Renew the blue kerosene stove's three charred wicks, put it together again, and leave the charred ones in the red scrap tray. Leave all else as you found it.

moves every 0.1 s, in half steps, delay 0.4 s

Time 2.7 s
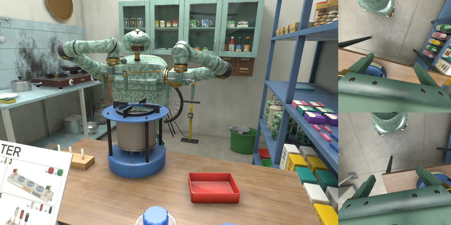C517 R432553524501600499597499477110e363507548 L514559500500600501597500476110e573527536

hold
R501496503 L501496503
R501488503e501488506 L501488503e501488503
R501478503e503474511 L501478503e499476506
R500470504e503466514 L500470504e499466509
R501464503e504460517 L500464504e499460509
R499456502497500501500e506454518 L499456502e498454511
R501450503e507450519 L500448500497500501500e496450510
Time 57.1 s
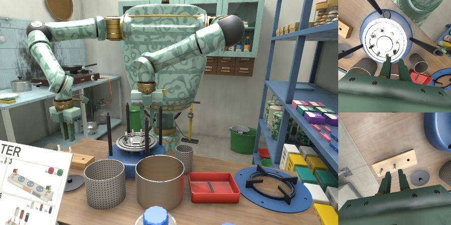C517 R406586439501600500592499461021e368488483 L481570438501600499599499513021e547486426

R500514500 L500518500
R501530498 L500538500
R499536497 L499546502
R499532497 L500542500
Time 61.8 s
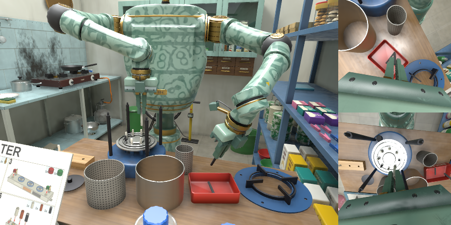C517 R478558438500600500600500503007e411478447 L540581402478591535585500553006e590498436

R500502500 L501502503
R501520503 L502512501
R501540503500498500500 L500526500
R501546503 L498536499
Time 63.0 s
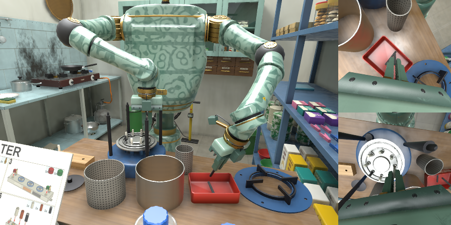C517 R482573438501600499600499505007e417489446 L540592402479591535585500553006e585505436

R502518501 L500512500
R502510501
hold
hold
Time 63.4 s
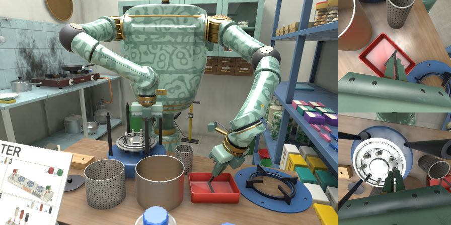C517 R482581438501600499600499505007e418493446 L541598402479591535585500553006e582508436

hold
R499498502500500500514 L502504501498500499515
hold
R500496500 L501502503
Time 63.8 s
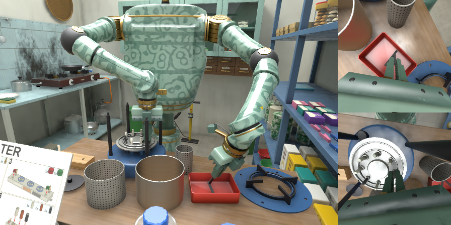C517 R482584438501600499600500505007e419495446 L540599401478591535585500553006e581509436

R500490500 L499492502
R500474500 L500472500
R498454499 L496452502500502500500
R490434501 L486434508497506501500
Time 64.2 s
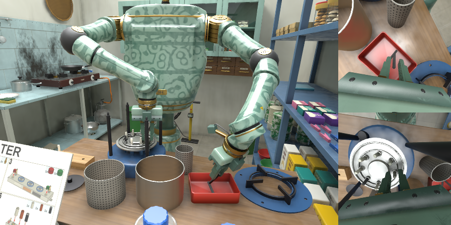C517 R482583438500600499600500505021e418495446 L541599402478591535585500553021e581509436

R478422501500504500500 L472422515496510500500e524444491
R456424503500508500500 L452422525494516499500
R434430504502510501500 L436428531491520499500
R422436504502510501500 L430434534489522498500
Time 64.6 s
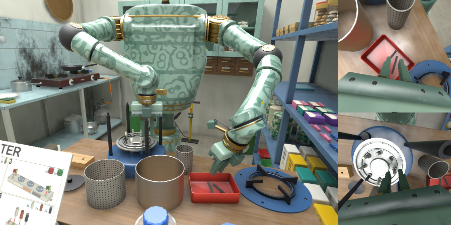C517 R482578438501600499600499505021e417491446 L540594402479591534585500553021e585506436

R420438505502510501500 L431434533489524498500
R415446504502512501500e415466551 L431434533489524498500
R410458506502514501500 L430434534491524499500
R404478507502514501500 L428436533490524501500
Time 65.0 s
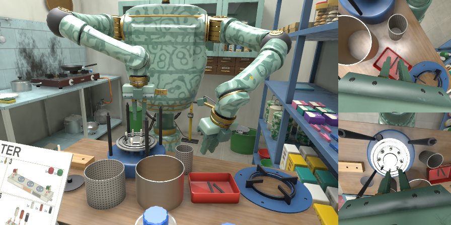C517 R473561438501600499600499500021e406479448 L530578406483593531590502543021e588494434

R401500508502514501500 L428436533488524500500
R405526505500514500500 L426440532489524498500
R410546506500514500500 L424448536489524498500
R414556506502512501500 L418466539487526499500
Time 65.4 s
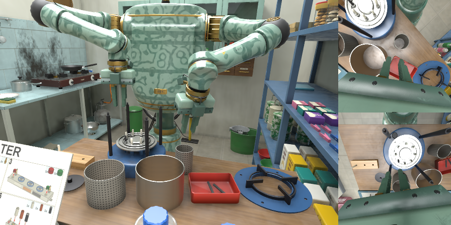C517 R454549439501600499600499492021e388471459 L515563413490596526597504526021e582485431

R419560506502512501500 L412486540487530499500
R421562506499512502500 L410502539487530499500
R420560505499512502500 L411514537487528499500
R421560506500512500500 L421538534488526500500
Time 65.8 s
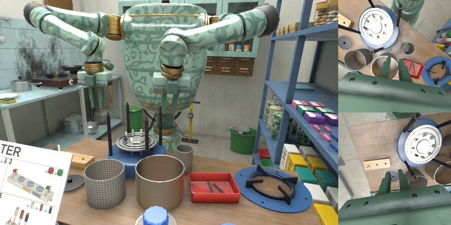C517 R433554440501600499598499481021e374473473 L498550421495598518600504507021e570477427

R421560506500512500500 L430560530488522500500
R424558505499510502500 L439572526490520501500
R429554505499510502500 L446572523491518499500
R441546504500510500500 L459566517493514500500
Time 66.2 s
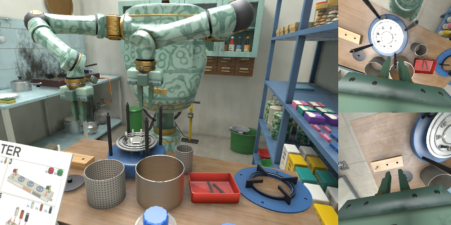C517 R418566440501600499596499474021e367479483 L481550428499600510599502487021e550476426

R453536504500508500500 L472554511494510501500
R474518500 L487532506
R493504500
hold
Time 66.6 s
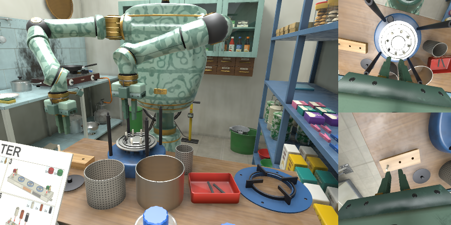C517 R398581441501600500593499464021e364484490 L464565435502600501595499468021e533485429

hold
hold
hold
R501520498 L498524499
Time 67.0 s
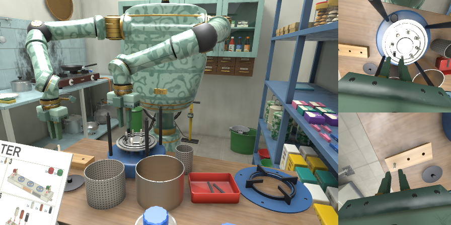C517 R392586441501600500592499461021e364486491 L460572437502600499593498464021e528491432

R501542498498500499500 L499546497502500501500
R500546500 L499548497
R500538500 L501542498
R502528501 L500532500
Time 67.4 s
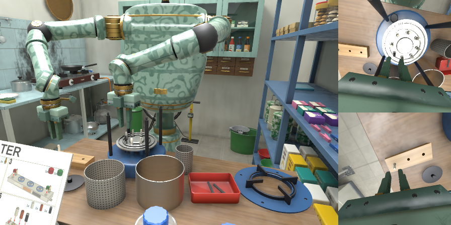C517 R392587441501600500592499461021e364486491 L460573437501600498593498464021e528491431

R501522503 L500524500
L500512500
hold
hold
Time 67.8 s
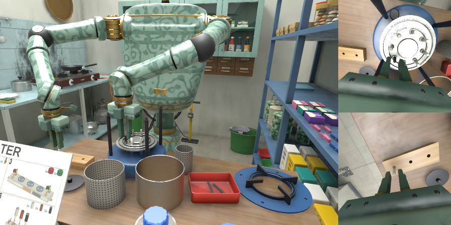C517 R392596441501600499592498461021e366491488 L460583436501600500593499464021e527498434

R502500501
hold
hold
R500498500499500502479 L502500501500498500479
hold
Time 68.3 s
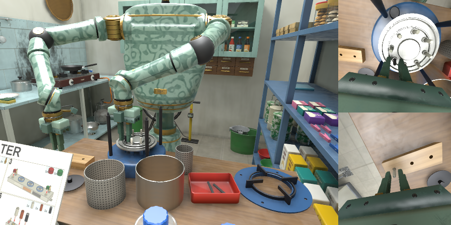C517 R392598441501600499592498461021e366493487 L460585436501600499593499464021e527500434

R500500500500500500500
hold
hold
hold
R500484500 L500482500
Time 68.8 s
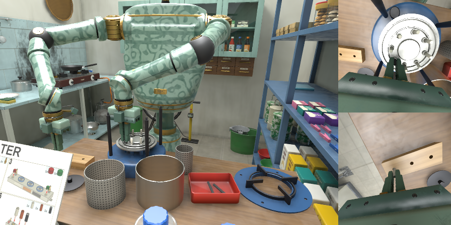C517 R392598441501600499592499461007e366493487 L460585436501600499594499465006e527500434

R500466500 L500462500
R502448501 L500442500
R502432501 L503426499
R507418500 L508410498502498501500
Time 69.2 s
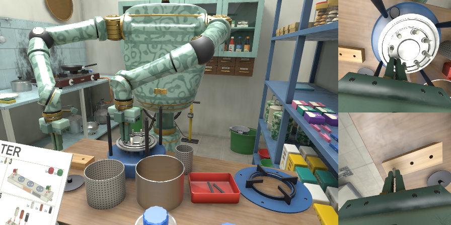C517 R392598441501600499592499461007e366493487 L460585436501600499594499465006e527500434

R517410499e486468527 L516402493503494502500
R542414497e494474510 L537404483506484501500
R565426493e503480488 L556412473509474501500
R579432490e513482468 L565416467512470500500
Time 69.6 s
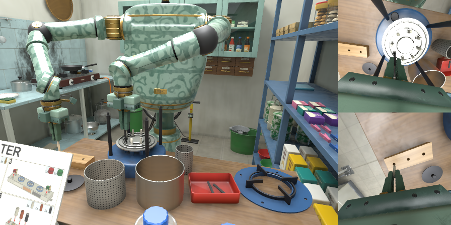C517 R392587441501600498592499461007e364487491 L460573436500600499594499465006e528492432

R585436491503498499500e516476458 L568422466513470501500
R586438494 L569432465512468503500
R583440495500498500500 L571448464512466503500
R584438493 L572474462513466501500
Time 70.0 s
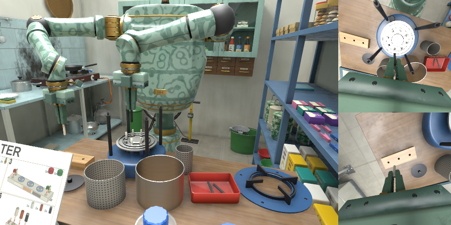C517 R400569441501600498592499461007e362481494 L468553432498600502597502476006e539478427

R584438493 L572504462515464502500
R584438493 L572534462514464504500
R585440491501498498500 L572556462512466503500
R587454492 L571566461511466502500
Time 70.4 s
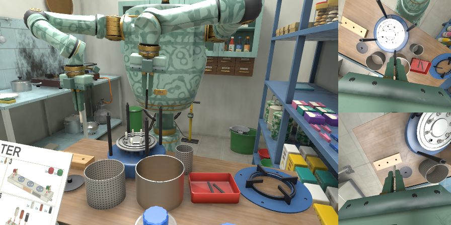C517 R421554439501600499593499462007e367476484 L484537424493599512600506504006e557469426

R586474494 L568570462510466504500
R573512496500498500500 L568570462511466505500
R559548496 L570570463512466503500
R547572496 L568572462511466502500
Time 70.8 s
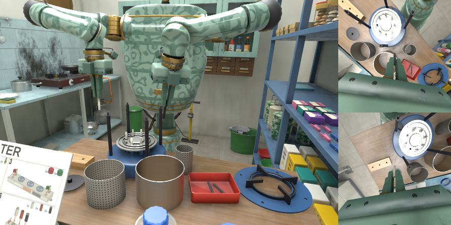C517 R440540437501600499593499463007e375470472 L500546415487597520595506531006e573474428

R537582497 L567570464510466504500
R529576499 L567568464510468504500
R523560500 L564566464510470504500
R511534502 L554556470508472502500
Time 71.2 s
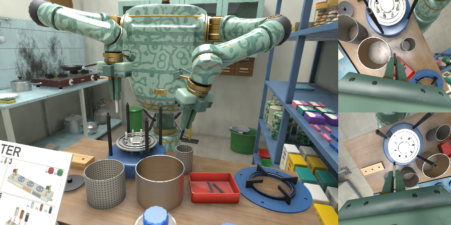C517 R455546436500600500593500464007e387471460 L516562407479595524583505555006e584484431

L541542476506478501500
R499500502 L522522488504488500500
L507506497
hold
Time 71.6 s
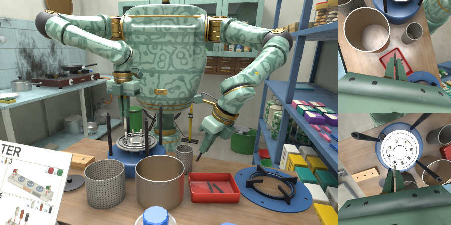C517 R461559436501600500593499464007e395481454 L529576400471592525570502572006e589494435

hold
hold
hold
L499498502
hold
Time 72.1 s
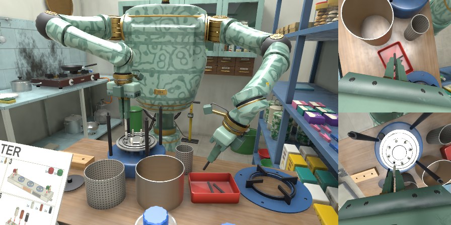C517 R462561436501600500593499464007e395482454 L534582396468591525562500579006e589498436

hold
R497520501 L500512500
R497542501499498502500 L500526500
R498548499497498501500 L499536502
R498544499 L499540502498500499500
R500536500 L500538500
R499532502 L500534500
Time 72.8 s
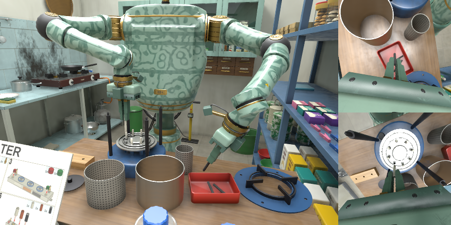C517 R462563436501600500593499464007e395483454 L534582396468591525562500579006e589499436

R499530502 L500528500
R500530500 L500524500
R502528501 L500520500
R501526503 L502518501
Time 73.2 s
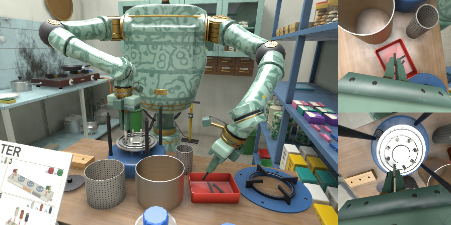C517 R461573435500600499593499464007e397489454 L534592396468591525562500579006e586504436

R499524502 L502514501
R501520503 L499512502
R502510501 L499506502
hold
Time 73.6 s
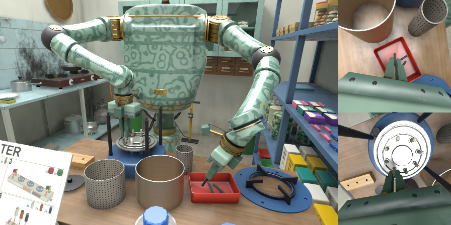C517 R461580435500600498593499465007e398493454 L534597396468591525562500579006e583508436

hold
hold
R501498503500500500511 L500498500500500500512
R501496503
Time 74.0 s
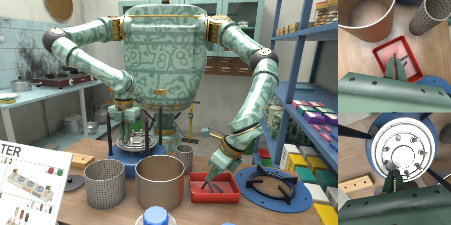C517 R461584435500600499593499464007e399496454 L534599396468591525562500579006e581510436

L500496500
R500492500 L499492502
R498472499 L499474502
R498450499 L500452504
R500428500 L496434514497508498500e534450498
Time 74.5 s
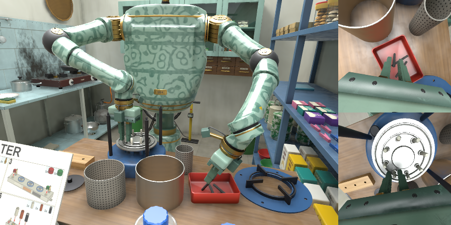C517 R461583436500600499594499465018e399496454 L534599396468591525562500579018e581510436

R501410498 L489430526493516496500e534442498
R498402496 L481444538489522495500
R494402491 L477466545485528493500
R489416477 L477484549486530492500
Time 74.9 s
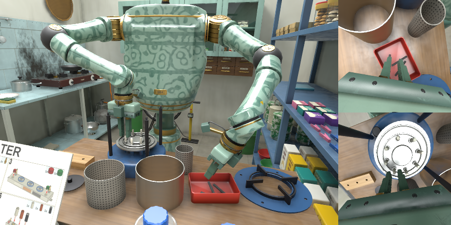C517 R461577435501600498593499464018e398492454 L534594396468592525562500579018e585506436

R481440462502502501500 L475494548486530492500
R468468438 L476498546486532492500
R457494417502502501500 L476500546486532492500
R456526419 L476502546486530492500
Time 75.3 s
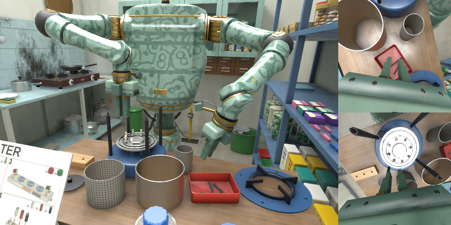C517 R461559435501600498594499465018e394479454 L531582402474594522572503570018e591495436

R461552429500502500500 L475502545485530491500
R465570439 L476502546485530491500
R469582443499502502500 L475502548486530492500
R473584448 L475502545486530492500
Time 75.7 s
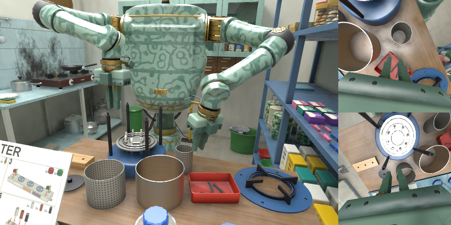C517 R455548424500600499593499464018e393473455 L526581413485598516586505550018e590493435

R475580452 L478502540488528493500
R476568459497502501500 L487500525493516496500
R482554468 L496500510
R492530483
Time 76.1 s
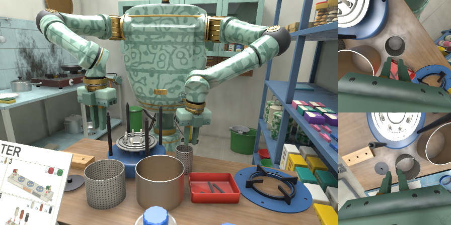C517 R446563407500600501593500462018e397482453 L520582424496600506597503526018e586492433

L502500501500500500500
R500502500
hold
hold
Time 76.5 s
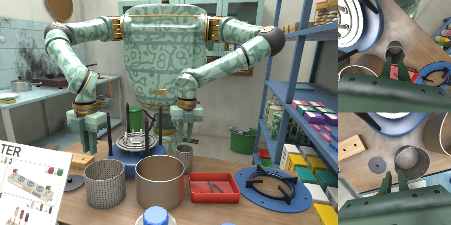C517 R441578397500600500592500461018e403492451 L517582430500600500599500512018e581493431

hold
hold
hold
L502500501
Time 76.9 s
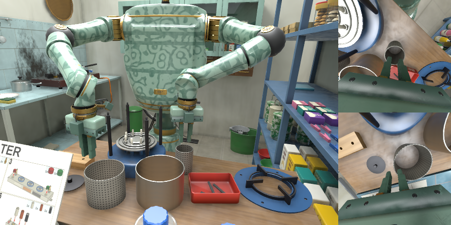C517 R441579397500600500592500461018e404493451 L517582430500600500599500512018e581493431

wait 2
L499500502
hold
L499506502500500500540
L499518502498500499540
L499528502498500499540
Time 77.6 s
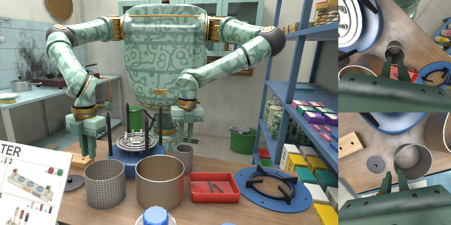C517 R441579397500600500592500461018e404493451 L517583430500600500599500512018e582493431

L499532502499500497523
L500530500
L499526502
L500520500
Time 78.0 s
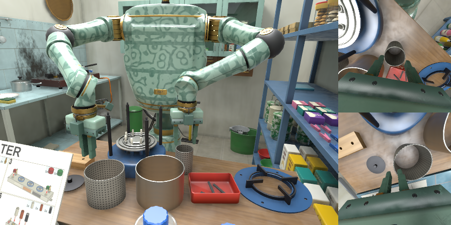C517 R441579397500600500592500461018e404493451 L517586430500600499599500512058e581494431

L502518501
L502516501
L500512500
L500508500
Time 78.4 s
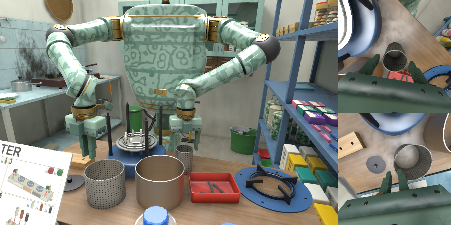C517 R441579397500600500592500461018e404493451 L517592430502600499599499512080e579499432

hold
hold
hold
L500500500500500500474
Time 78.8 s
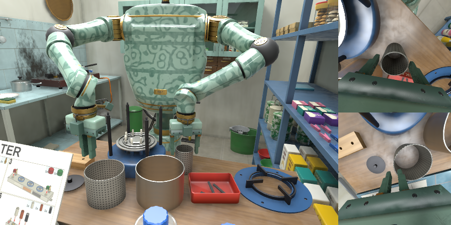C517 R441579397500600500592500461018e404493451 L517595430502600499599499512080e578501432

hold
L499498502
hold
hold
hold
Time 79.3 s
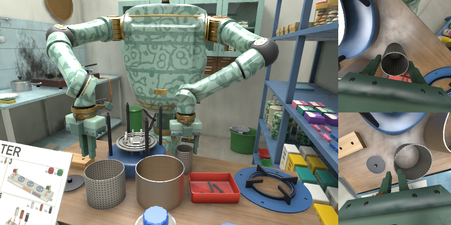C517 R441579397500600500592500461018e404493451 L517596430501600499599499512071e578501432

R484482518 L500484500
R468466537 L500466500e504472493
R452454551 L498448503
R445448560503500499500 L497434505
R439442566 L492418505500500500500
R437440569e424462563 L483408504
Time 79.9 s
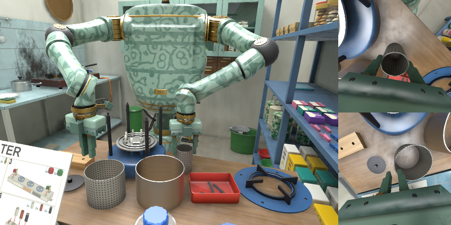C517 R441579397500600500592500461018e401492452 L517595430501600499599499512066e578501432

R437438569 L467408508
R437438569 L451414515
R435440571 L436424520
R437440569503500499500 L426432521500502500500
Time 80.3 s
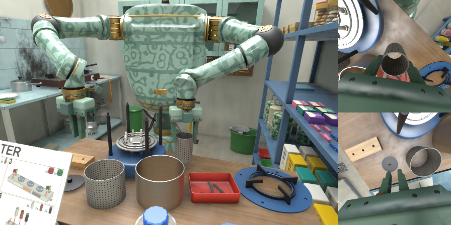C517 R428567410500600499592500461018e385483461 L516580430501600499599499512066e580491430

R439442568 L425434519
R441444565 L425434519
R449450556 L425434519
R461462544 L425434519
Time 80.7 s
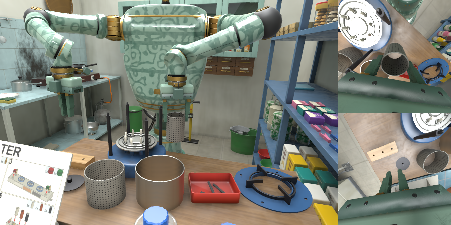C517 R414553425500600499592500461018e370475478 L506561433501600499599499513066e572478427

R480480525 L427438519
L431440516
R500498500 L442448514
L455460512
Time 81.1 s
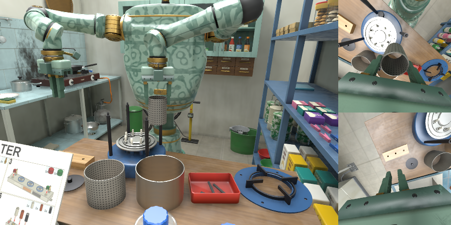C517 R402543437500600499592500461018e361471497 L491549436501600499599499512066e556468426

L474478508
hold
hold
hold
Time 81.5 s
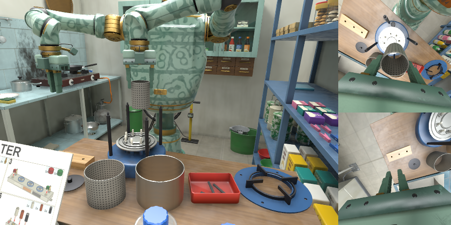C517 R398539441500600500592500461018e360471501 L475535440501600499599499512066e542459429

hold
L501522503
L502548501502500501500e499538490
L501568498e496556488
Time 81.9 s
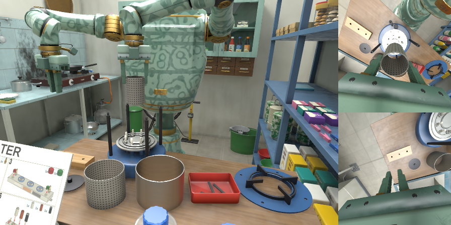C517 R398539441500600500592500461018e360471501 L470531442501600499599499512066e540457430

L499582497
L500588500
L500586500500500500500
L500576500
